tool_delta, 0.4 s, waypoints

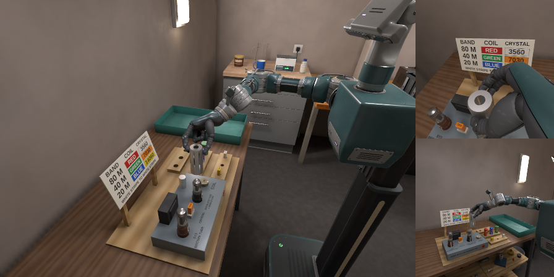R -35 410 578, -18 69 -70, -97 -1 24, 40, tips 15 19 124, 23 73 125, 6 73 125, -10 42 56, -22 42 51. Base. Camera 668, 0 54 84, 100 0 0

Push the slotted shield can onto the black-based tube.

R510486523500499499485t501515497i499492499m501491498r500500500l500500500 B500500500
